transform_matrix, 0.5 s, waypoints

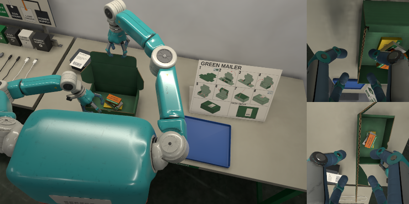R 531 -18 1179, -4 0 -100, -70 72 2, 59, tips 0 -36 123, 37 0 123, 0 36 123, -36 0 123. L 359 77 948, -1 -46 -89, 72 62 -33, 53, tips 0 34 123, 33 0 123, 0 -33 123, -33 0 123. Base. Camera -297 -189 1983, 57 -1 -82, 7 -100 6
right matrix: -0.715 -0.698 -0.036 0.531 -0.699 0.715 -0.002 -0.018 0.027 0.024 -0.999 1.179; gripper: 0.059; thumb: 0.000 -0.036 0.123; index: 0.037 0.000 0.123; middle: 0.000 0.036 0.123; ring: -0.036 0.000 0.123
left matrix: -0.698 0.716 -0.012 0.359 0.642 0.617 -0.455 0.077 -0.318 -0.326 -0.890 0.948; gripper: 0.053; thumb: 0.000 0.034 0.123; index: 0.033 0.000 0.123; middle: 0.000 -0.033 0.123; ring: -0.033 0.000 0.123
base: 0.000 0.000 0.000

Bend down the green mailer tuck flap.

right matrix: -0.733 -0.679 -0.034 0.532 -0.680 0.734 0.000 -0.019 0.025 0.023 -0.999 1.162; gripper: 0.042; thumb: 0.000 -0.025 0.123; index: 0.025 0.000 0.123; middle: 0.000 0.025 0.123; ring: -0.024 0.000 0.123
left matrix: -0.684 0.729 -0.014 0.363 0.655 0.606 -0.451 0.073 -0.321 -0.318 -0.892 0.931; gripper: 0.039; thumb: 0.000 0.025 0.123; index: 0.024 0.000 0.123; middle: 0.000 -0.025 0.123; ring: -0.025 0.000 0.123
